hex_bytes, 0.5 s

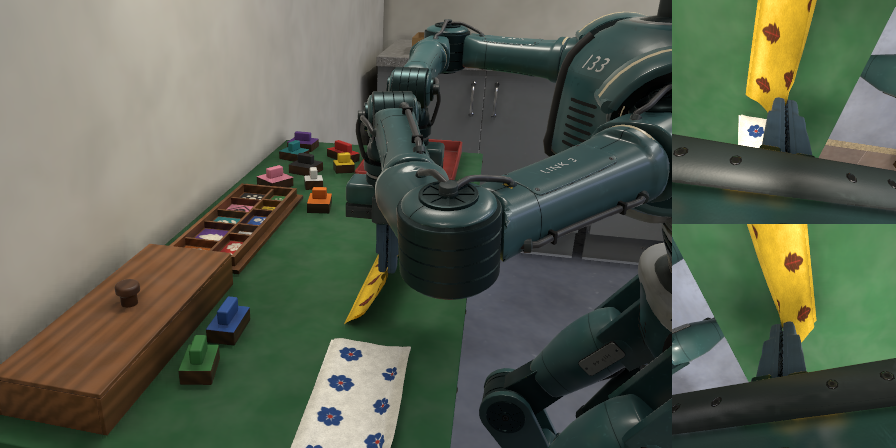R 115 400 968, 0 100 -1, -97 0 24, 2. L 73 400 791, 1 100 0, 97 -1 -24, 2. Base. Camera 490, 0 40 92, 100 0 0

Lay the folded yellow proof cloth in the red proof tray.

8029245D4800800800F908036E25D4800800800FFF800800800
